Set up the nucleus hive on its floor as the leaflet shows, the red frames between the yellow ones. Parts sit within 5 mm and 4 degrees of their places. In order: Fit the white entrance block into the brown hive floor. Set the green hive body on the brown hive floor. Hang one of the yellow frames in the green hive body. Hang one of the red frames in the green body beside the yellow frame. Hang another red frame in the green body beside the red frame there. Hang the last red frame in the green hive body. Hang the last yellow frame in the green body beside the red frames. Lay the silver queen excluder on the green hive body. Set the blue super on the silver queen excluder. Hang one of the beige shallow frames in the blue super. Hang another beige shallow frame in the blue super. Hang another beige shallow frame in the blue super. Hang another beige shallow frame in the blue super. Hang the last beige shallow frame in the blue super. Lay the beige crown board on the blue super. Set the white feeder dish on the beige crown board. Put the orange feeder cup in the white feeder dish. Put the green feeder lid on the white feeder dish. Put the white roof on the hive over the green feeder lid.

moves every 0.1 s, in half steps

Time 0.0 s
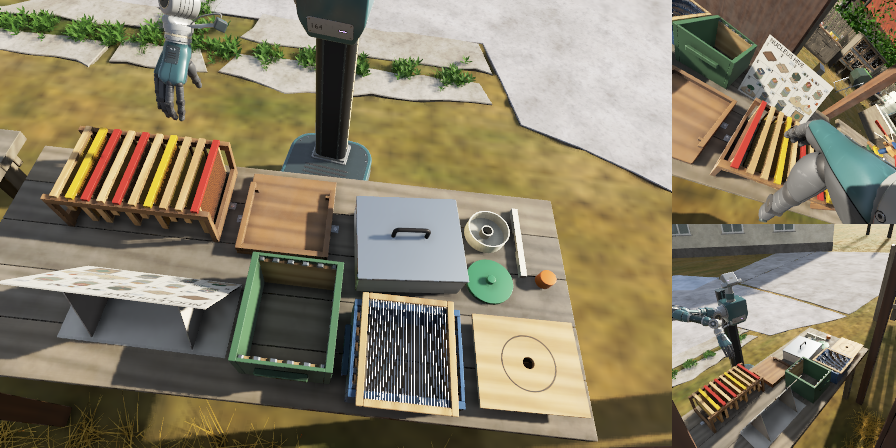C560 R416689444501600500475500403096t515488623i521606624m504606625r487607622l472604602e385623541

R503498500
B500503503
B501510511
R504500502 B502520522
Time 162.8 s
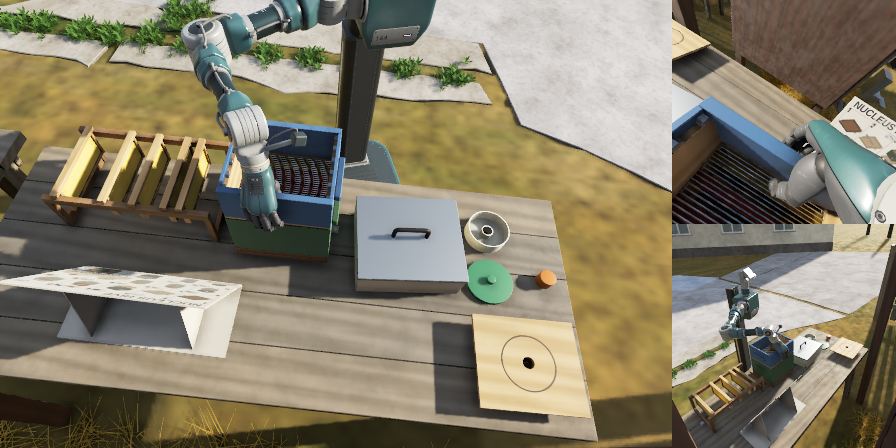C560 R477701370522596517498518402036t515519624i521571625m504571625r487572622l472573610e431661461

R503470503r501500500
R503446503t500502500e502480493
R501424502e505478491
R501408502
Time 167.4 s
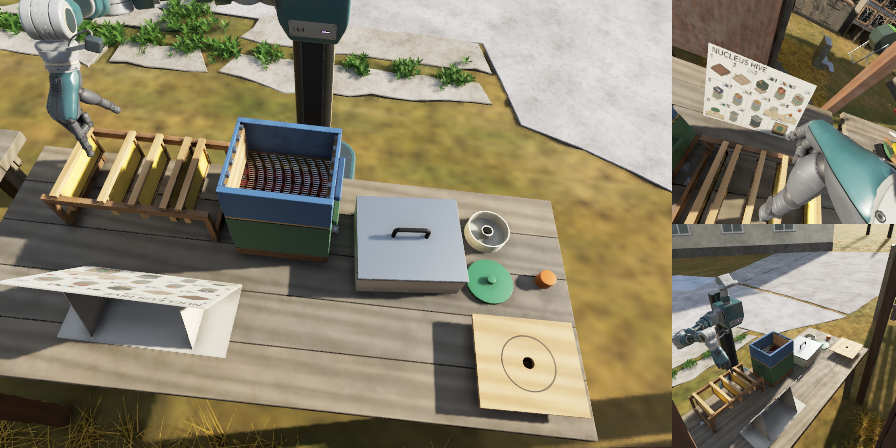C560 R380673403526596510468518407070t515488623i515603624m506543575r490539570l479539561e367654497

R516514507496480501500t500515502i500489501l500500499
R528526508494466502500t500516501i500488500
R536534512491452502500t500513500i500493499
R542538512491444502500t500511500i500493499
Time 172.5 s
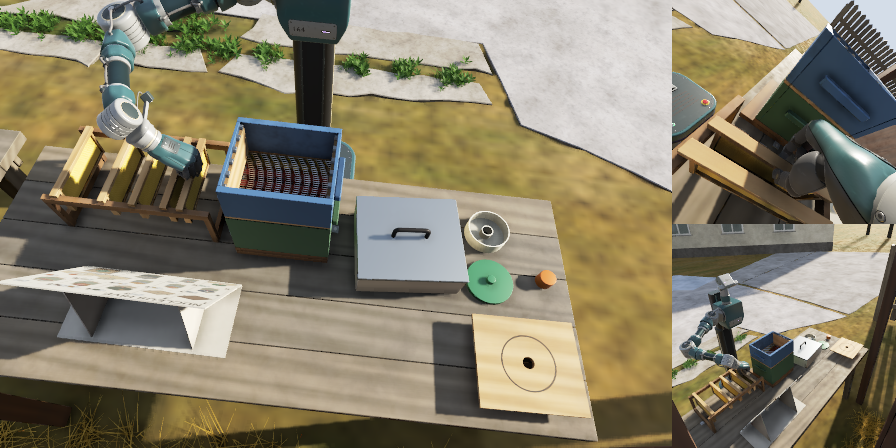C560 R414722412501600499599499490004t515533624i516561625m507544570r490540562l479540556e371673491

Rt501511497i502488496m500500497r500500497l500500498
hold
R503484500m500500497r500501497l500501498
R503460500
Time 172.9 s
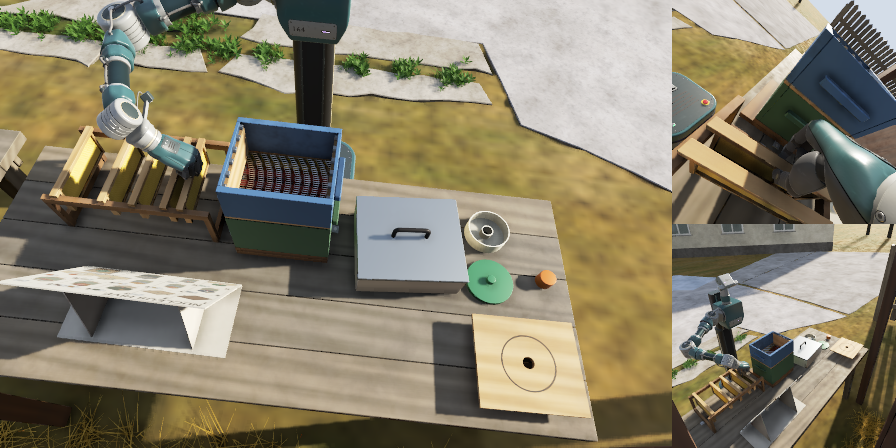C560 R414721412501600500599499490004t515533624i516561625m507544567r490540559l479540554e371673490

R503428500m500500497r500501498l500501498
R501402502
R501386502
R503380503m500501498r500501499l500501499e501462486
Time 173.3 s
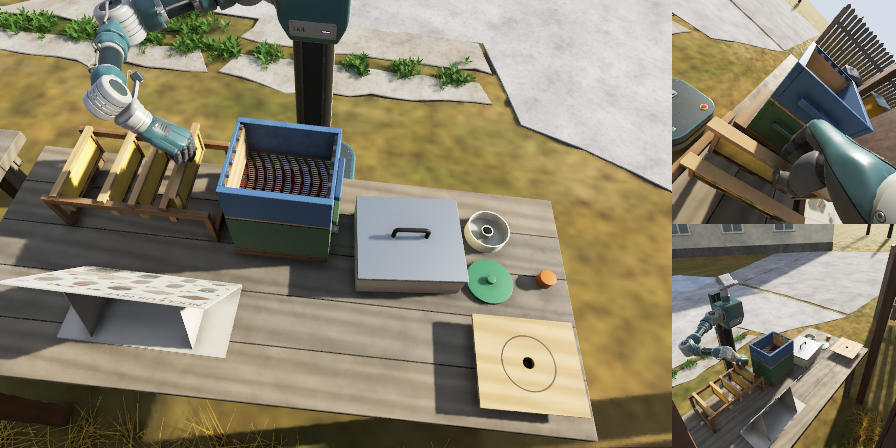C560 R414704412501600499600499490004t515533624i516561625m507544564r490541557l478541552e371668489

R504382502500502500500e503460485
R507382499e508462478
R516384494500508500500r499501499e511460473
R525386489500516500500
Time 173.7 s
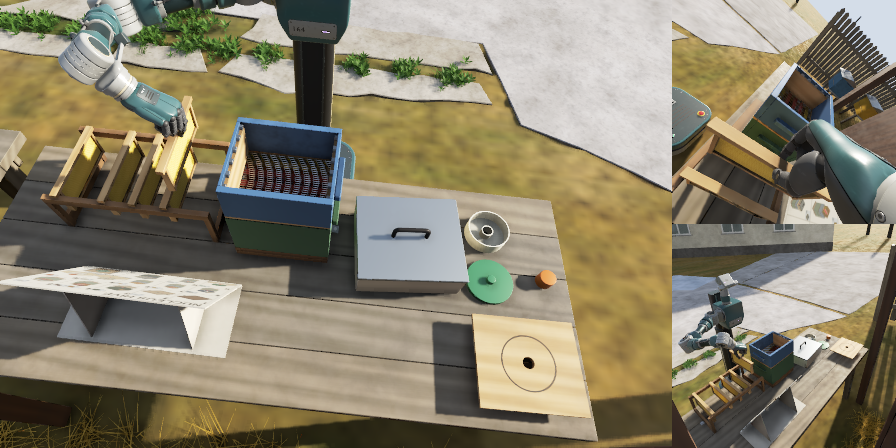C560 R414683412501600499599499489005t515533624i516561625m507545562r490542556l478542551e372660485

R538394484500524500500
R549408477500532500500
R556426474500538500500
R558444472500540500500
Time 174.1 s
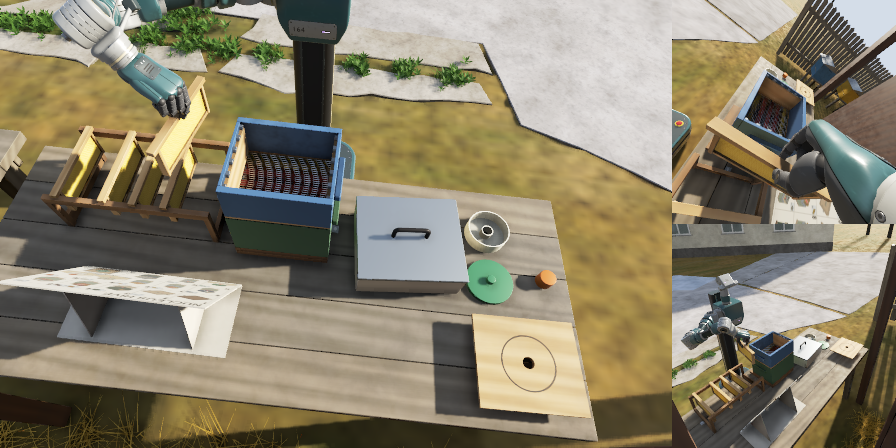C560 R422663408501600499596499471005t515533624i516561625m507545562r490542556l478542551e376652479

R558458472500540500500
R558470472500540500500
R556476474498540501500
R555482475498540501500e516474484
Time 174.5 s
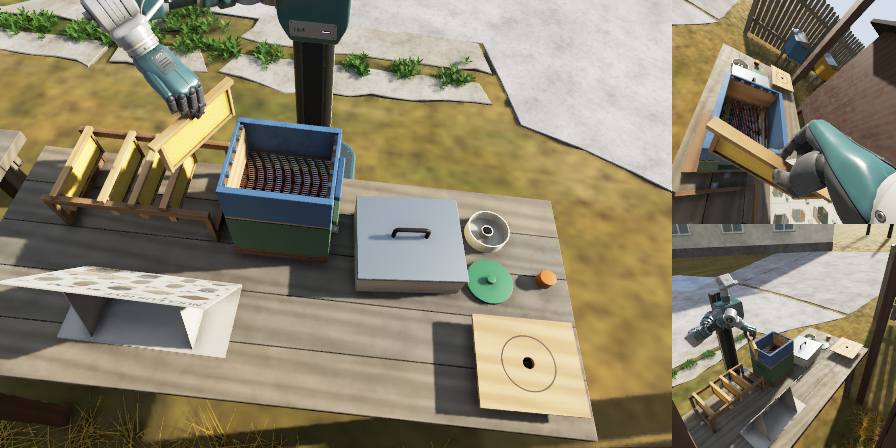C560 R435654401500600500582500442005t515533624i516561625m507545562r490542556l478542551e380648474

R555486475499540498500e516478484
R555490475499540498500
R553494474500540500500
R555494472498540501500
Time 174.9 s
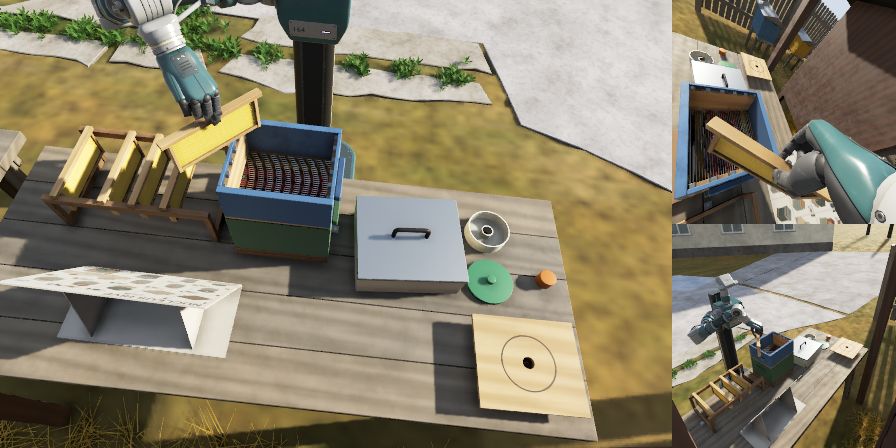C560 R445652396500600500562500422005t515533624i516561625m507545562r490542556l478542551e384643469

R556494474500540500500
R556494477500540500500
R555494475500542500500
R556494474498542501500
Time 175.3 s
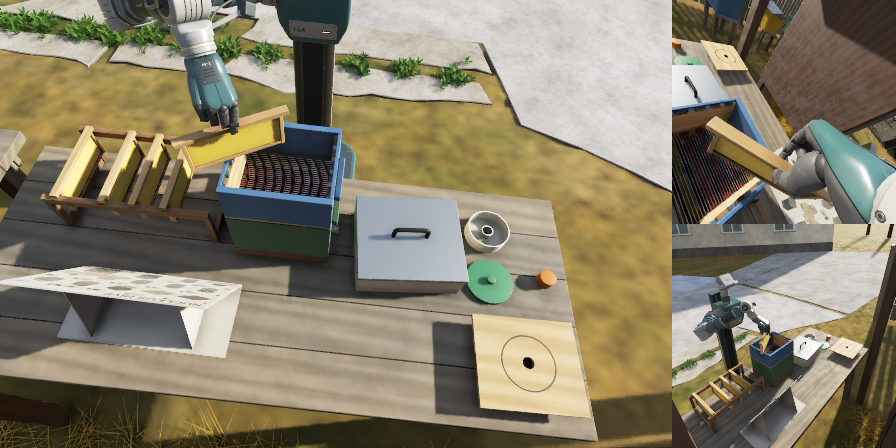C560 R456651390500600500538500407005t515533624i516561625m507545562r490542556l478542551e392638463

R558494472498540501500e551468468
R558494472500540500500
R558494472500540500500
R561496473497540500500
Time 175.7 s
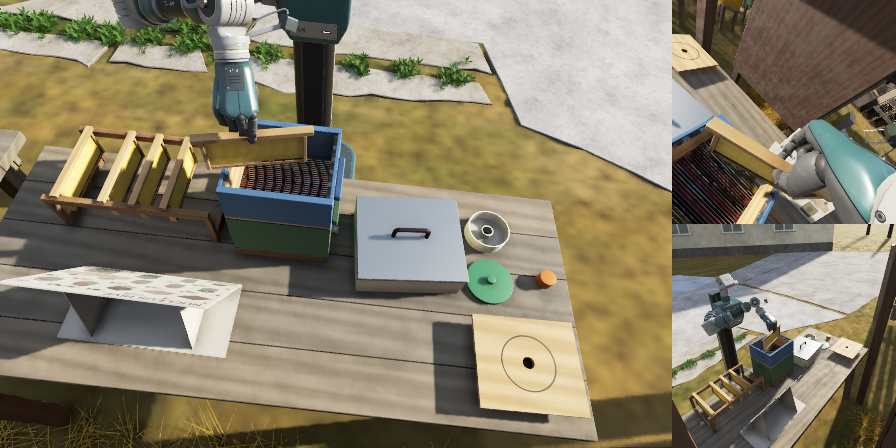C560 R466651385500600501513501401005t515533624i516561625m507545562r490542556l478542551e403632456

R553508476498536501500
R538524484500526500500
R522528492500514500500
R509518498
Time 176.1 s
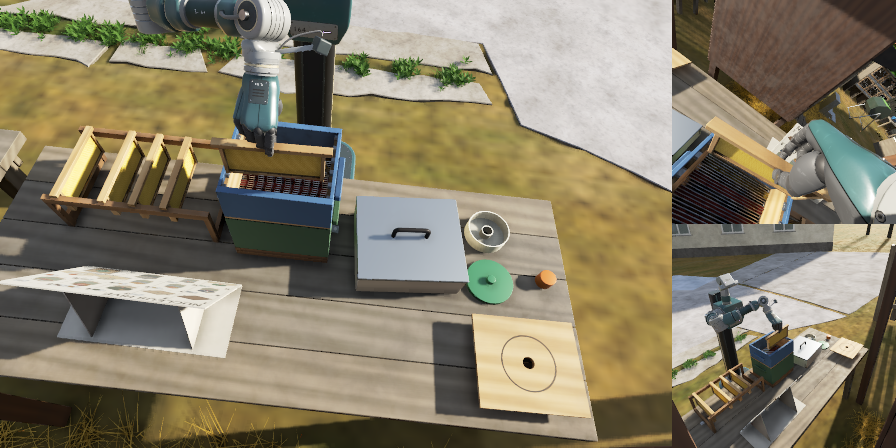C560 R476654380500600501491501400005t515533624i516561625m507545562r490542556l478542551e413631451

hold
hold
hold
hold
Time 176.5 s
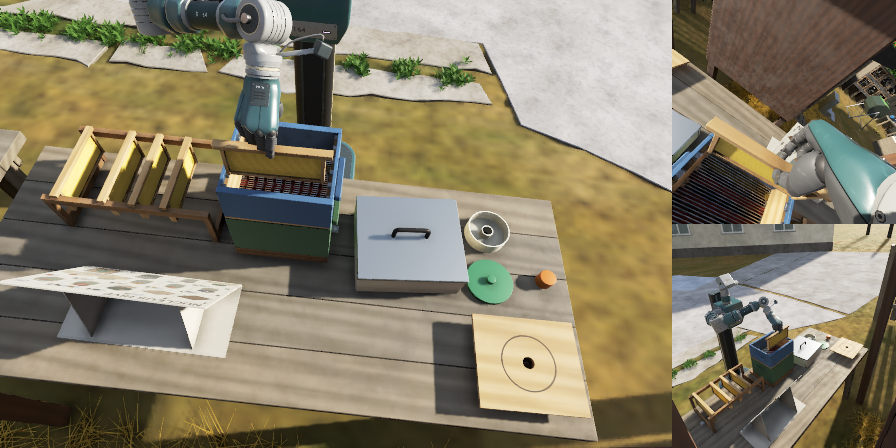C560 R476655380500600500490500400005t515533624i516561625m507545562r490542556l478542551e413631451

R503524503500502500500
R502552506e489520499
R501584504
R501598504
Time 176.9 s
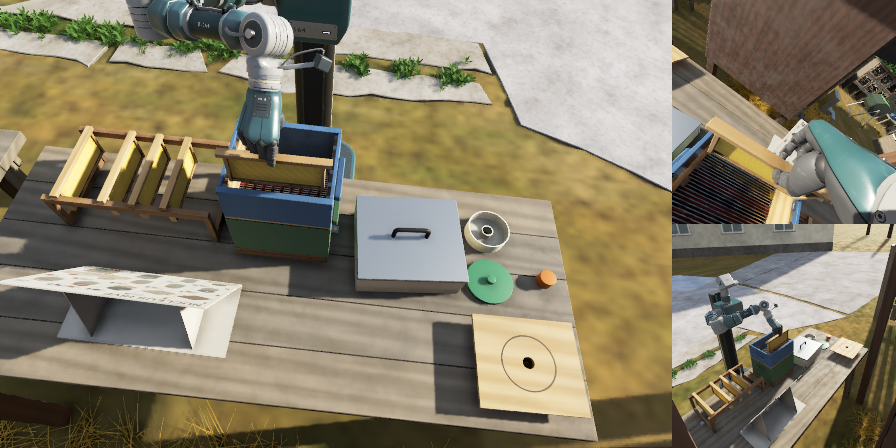C560 R476662380500600501489501401005t515533624i516561625m507545562r490542556l478542551e411635451

R503600503
R501584502
R503558503
R503536503
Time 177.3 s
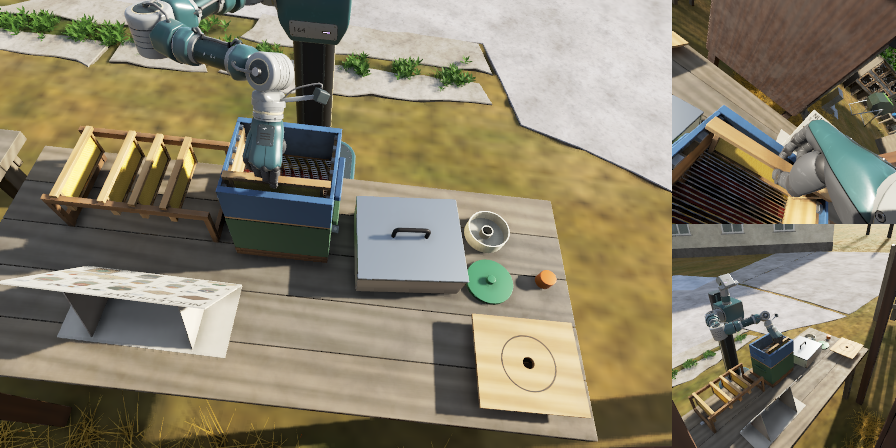C560 R475682380500600501489501401005t515533624i516561625m507545562r490542556l478542551e408644450

R503516503e496506501
Re498498501
hold
hold
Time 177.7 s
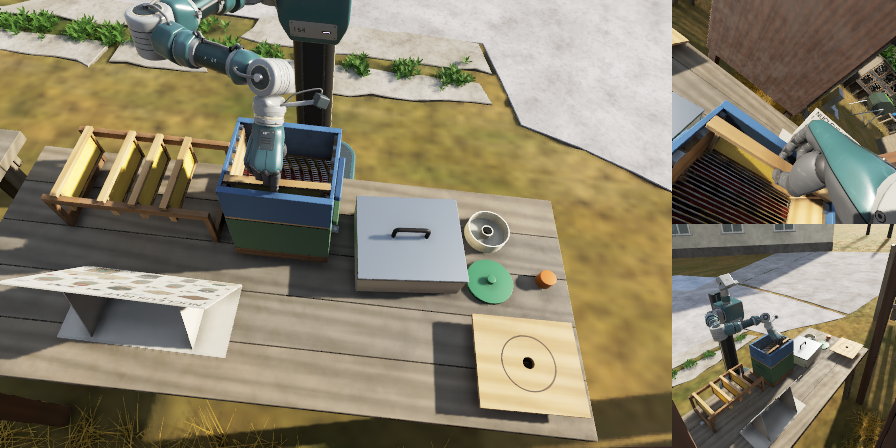C560 R475684380500600501489501401005t515533624i516561625m507545562r490542556l478542551e408645450

hold
hold
R503494500
R502492499
R502498499500502500500
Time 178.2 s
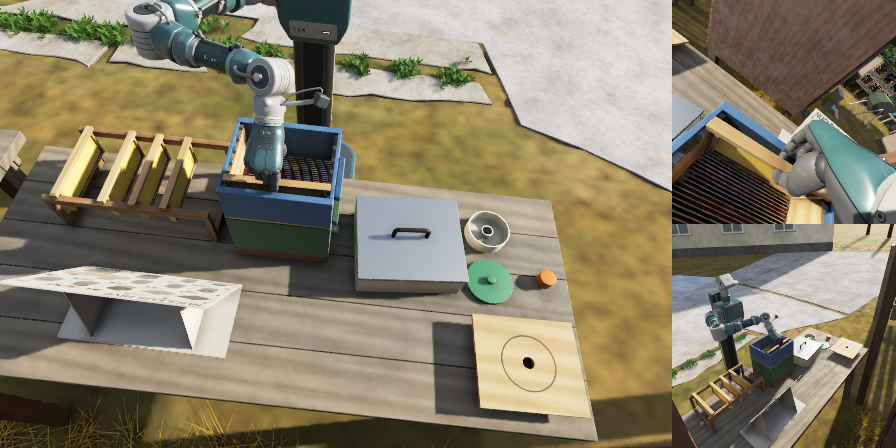C560 R475684380500600501489501401005t515533624i516561625m507545562r490542556l478542551e408644450

R501506502
Rt502512497r500501500
hold
hold
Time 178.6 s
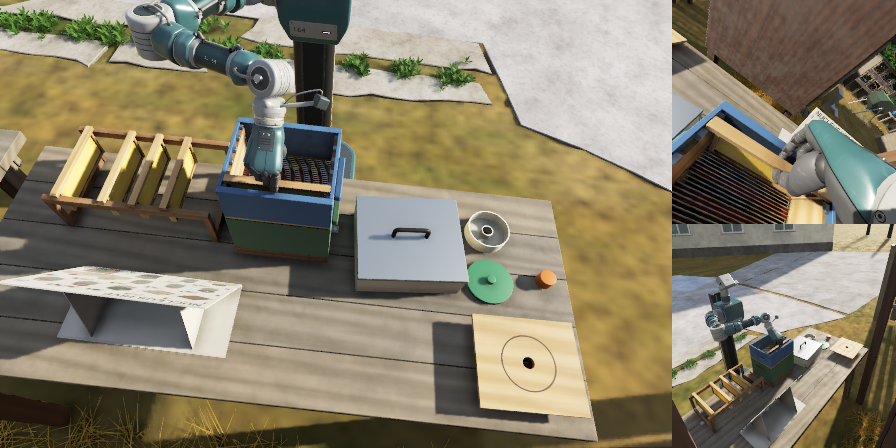C560 R475685380500600501489501401005t515533624i516561625m507545562r490543556l478542551e408645450

Rt499495500i501503500l501500500
Rt500495500
hold
R503500500t500495499i501503500
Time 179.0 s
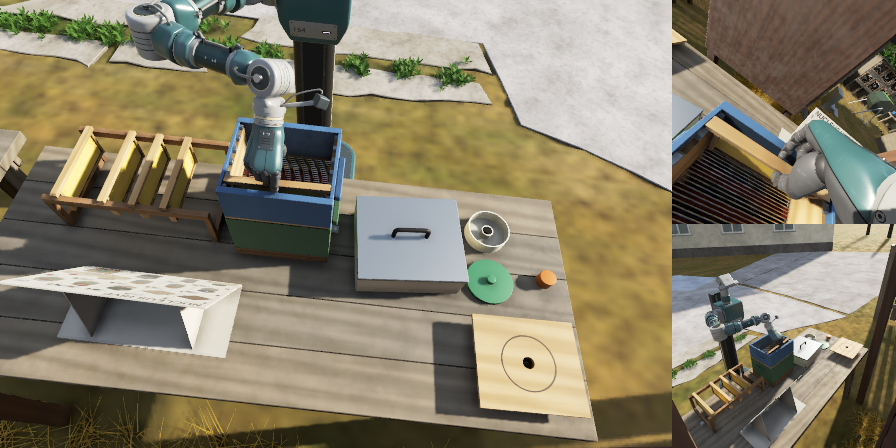C560 R475684380500600501489501401010t515529625i517562625m507545562r490543556l478542551e408645450

Rt499497499
Rt499498500
Ri501502501
Rt500501501i501500501
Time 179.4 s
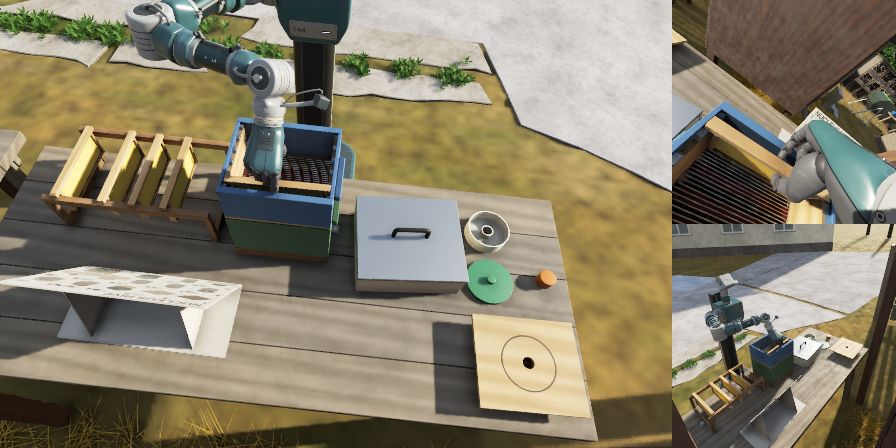C560 R475684380500600501488501401013t514526624i518562624m507545562r490543556l478542551e408645450

Rt500501500i501499500
Ri501499500
Ri501501501
Ri501501501
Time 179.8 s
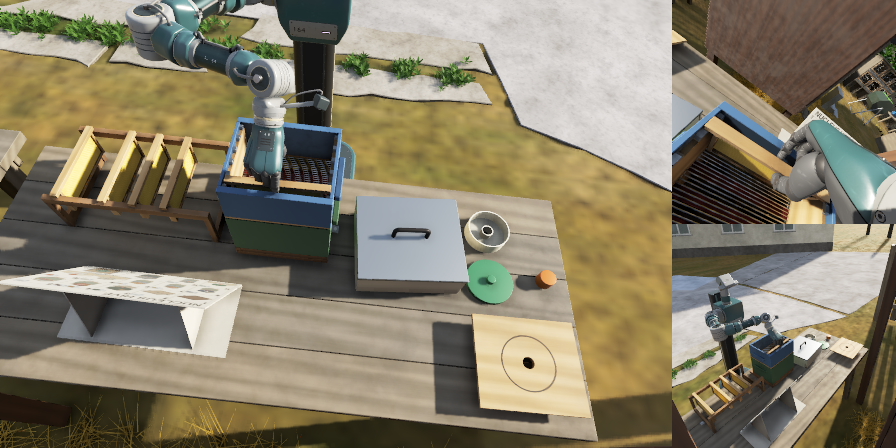C560 R475684380500600501488501401011t514527624i519560625m507545562r490543556l478542551e408645450

Ri501503501
R503490503i501504501
R503478503i501503500
R492456506498494501500i501502500
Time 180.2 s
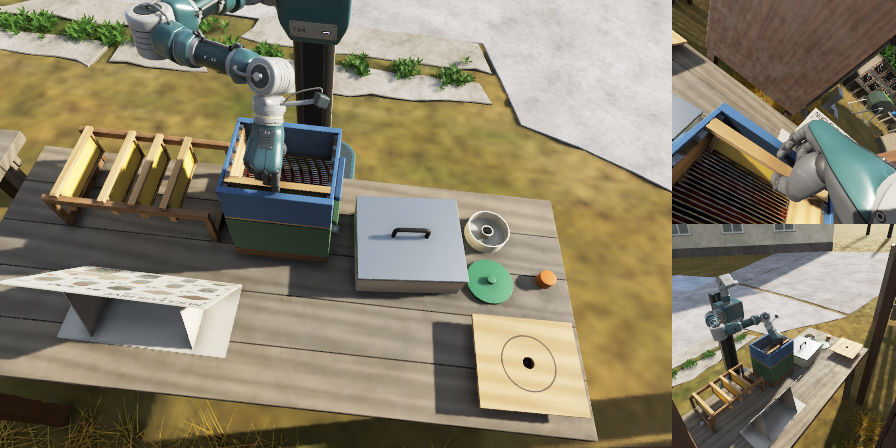C560 R475683380500600501489501401012t514527624i520563626m507545562r490543556l478542551e408644450

R476440515500484500500i501499499
R445450528500468500500i501499500
R418478542500450500500e403512565
R402500548500440500500i500499500
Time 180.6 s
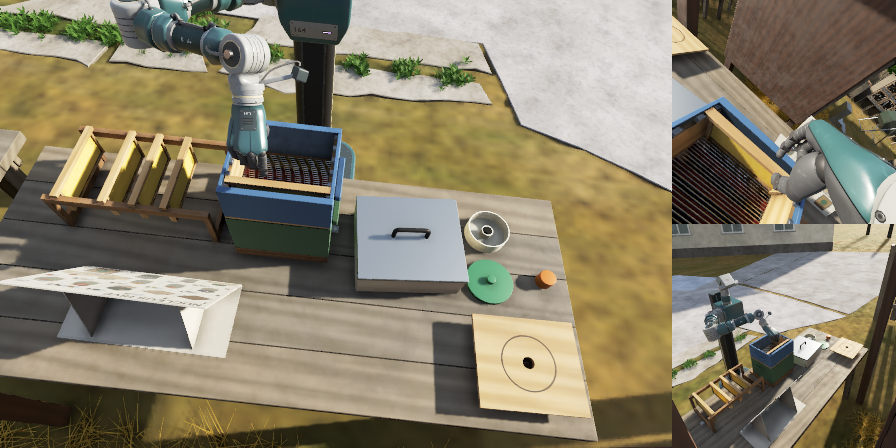C560 R468674383500600500504500400012t514527624i521563625m507545562r490543556l478542551e397643457

R400504549500436500500
R408504549500436500500
R409502547500436500500
R409502547500436500500
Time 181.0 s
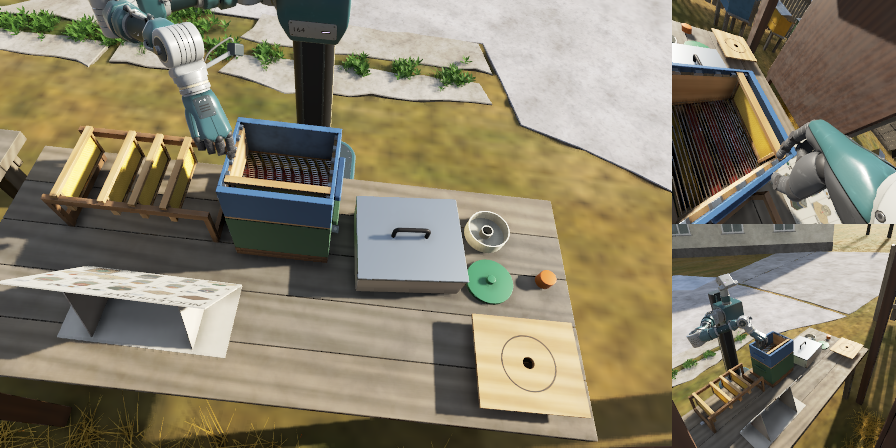C560 R445675394501600499552499414012t514527624i521562625m507545562r490543556l478542551e379650474

R408504546500434500500
R408512546501434502500
R408520546501436502500e477520541
R406536547501436502500e481518539
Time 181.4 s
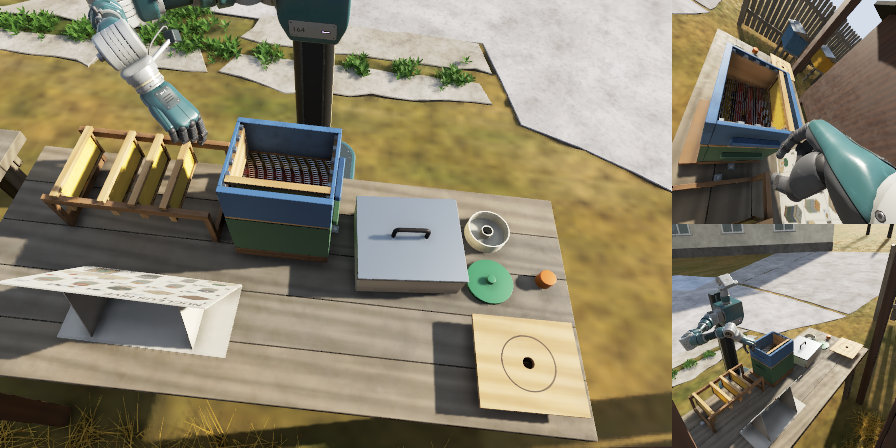C560 R428676402501600499581499441012t514527624i521562625m507545562r490543556l478542551e372655484

R406554547500438500500
R415582545501444502500
R429602536500454500500
R449618527501466502500
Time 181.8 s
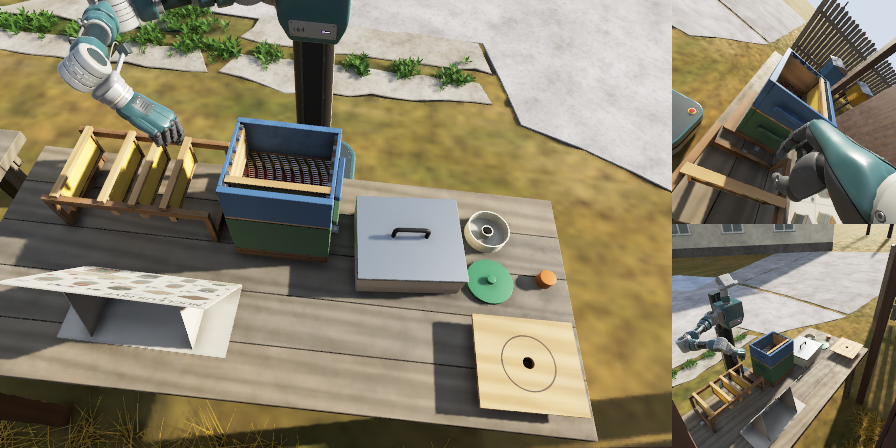C560 R410689411501600499597499478012t514527624i521562625m507545562r490543556l478542551e369661491

R470622517501478502500
R488606510e499524506
R497578505498496501500
R500542503
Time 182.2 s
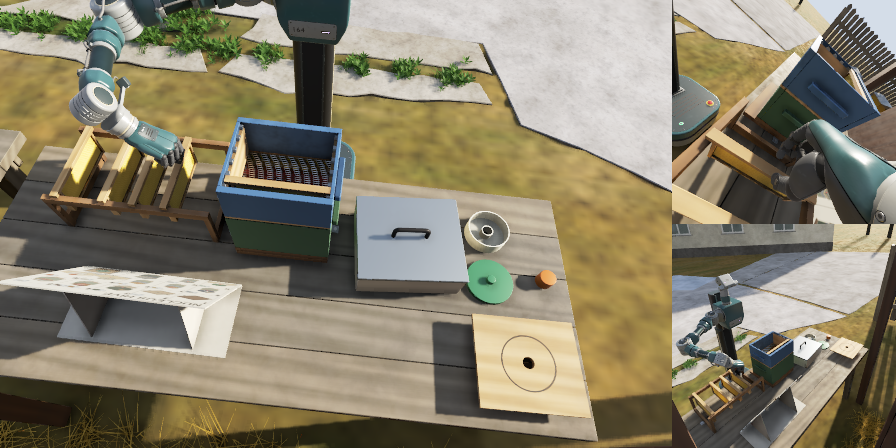C560 R404714414501600500600499491012t514527624i521562625m507545562r490543556l478542551e369666493

hold
hold
hold
R503512500t501500500i495504500m499499511r500497510l501497508
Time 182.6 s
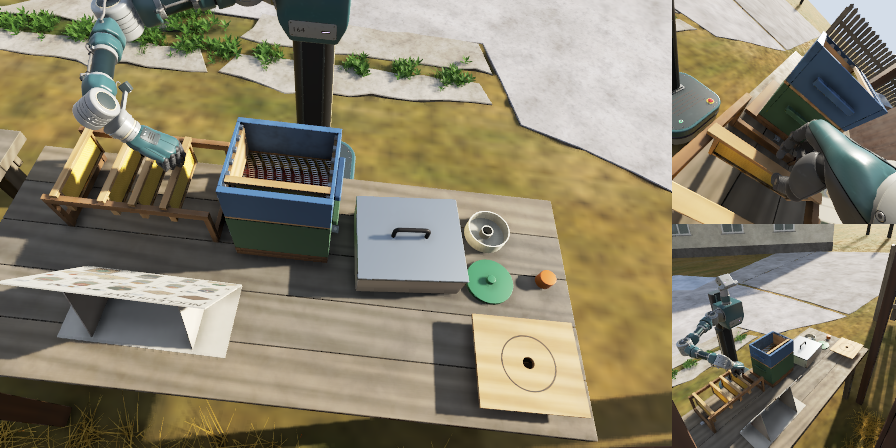C560 R404716414501600499600499491012t514527624i521562625m507545562r490543556l478542551e369667493

R503528500i495505500
R503534503
R503526503m500500502r500500502
R503514503500502500500i499500500m500500502r500500501l500500501
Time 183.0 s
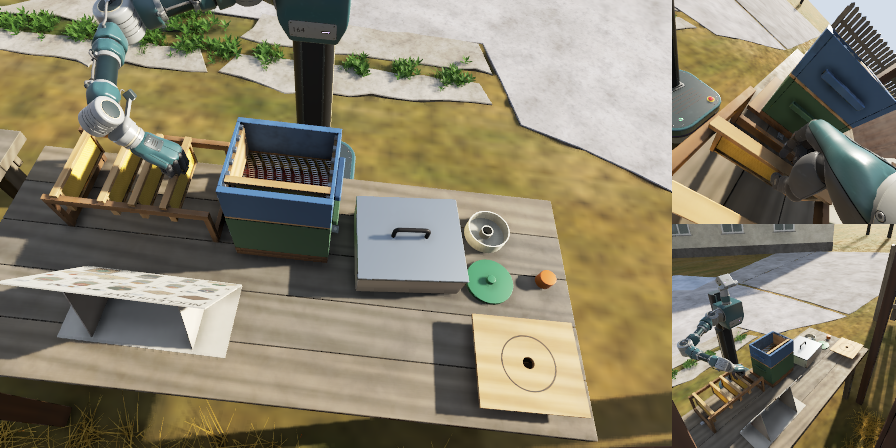C560 R404722414501600499600499491014t515527624i516567625m506544573r490540566l479539559e369669493

hold
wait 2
Rt500504500i500496500
hold
Rt500504500i500495500
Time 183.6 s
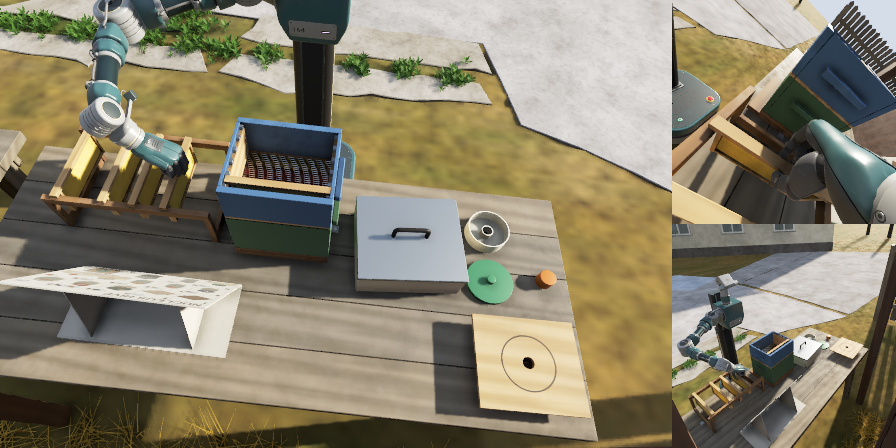C560 R404723414501600499600499490011t515528624i516565625m506544574r490540566l479539560e369669493

Rt500504500i500495500
Ri500495500
Rt500499500i500499500
Rt500503499i500495498m500500499r500500499
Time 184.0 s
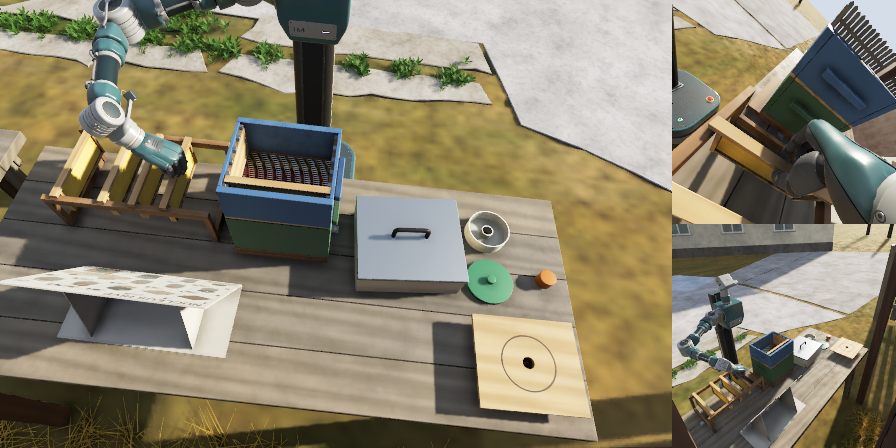C560 R404722414501600499600499490007t515530624i516562626m506544574r490540566l479539560e369669493

Rt500508498i501492497m500500497r500500497l500500498
Rt501512496i502490496l501500497
Rm500500497r500500497
Rt501512497i501490497m500500497r500500497l501501497
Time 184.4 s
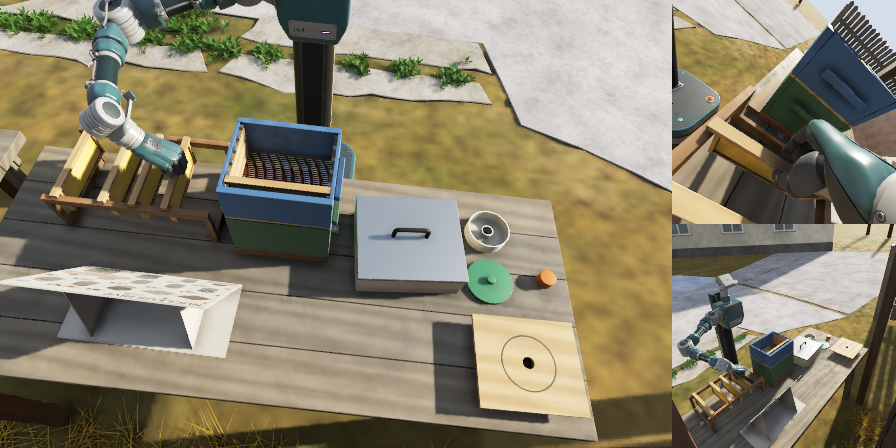C560 R404723414501600499600499490005t515532624i516560625m506544571r490540563l479539557e369669493

Rt501511497i501490497m500500497r500500497
Rm500500497r500500497l500500498
Rt501510497m500500497r500500497l500500498
hold
R503484500m500500497r500501497l500501498
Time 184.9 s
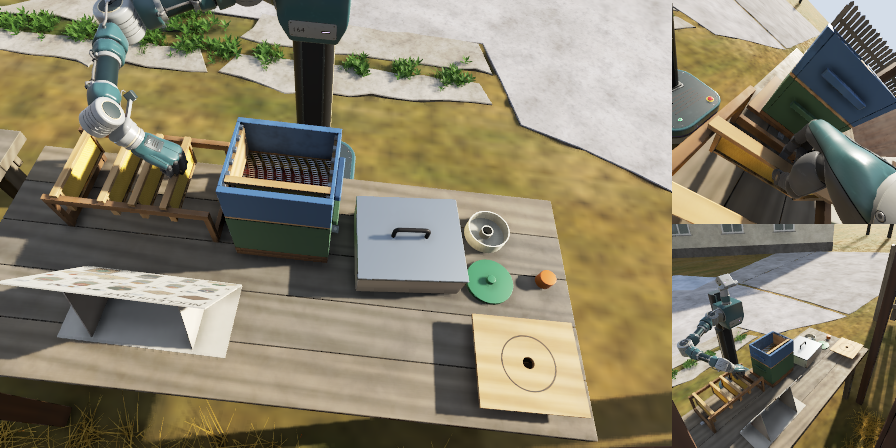C560 R404723414501600499600499490005t515532624i516560625m506544567r490540559l479540554e369669493

R503462500
R503430500m500500497l500501498
R501406502
R501390502m500501498r500501499l500501499e499464493
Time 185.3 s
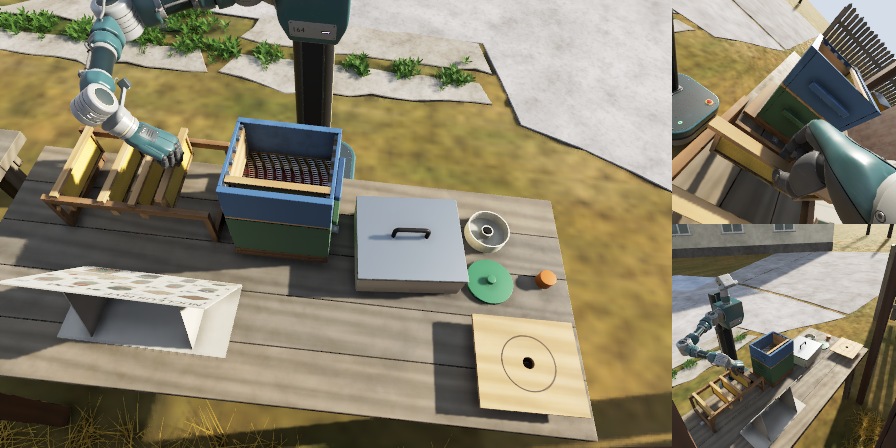C560 R404710413501600499600499490005t515532624i516560625m506544564r490541557l478541552e369666493

R503386503
R504384502
R507384499500502500500r500501499
R516386497500508500500
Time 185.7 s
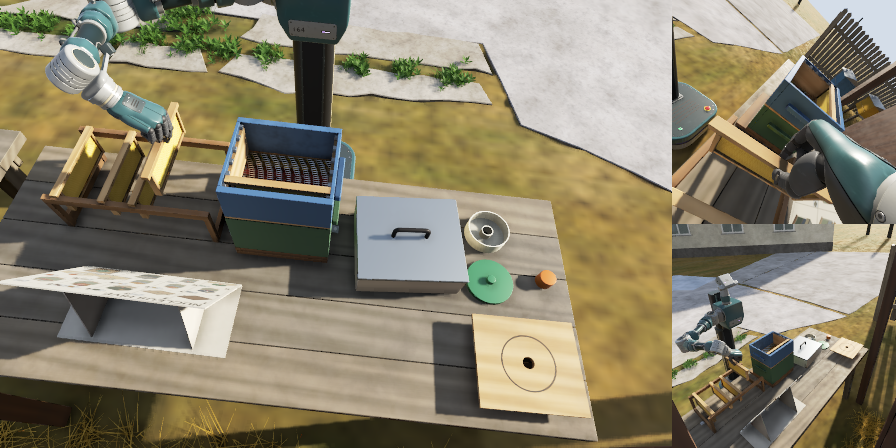C560 R404687414501600499599499490005t515532624i516560625m506545563r490542556l478542551e370659490

R528388493500514500500
R542396488501522502500e514462473
R556408482501530502500e513462478
R564426480500536500500
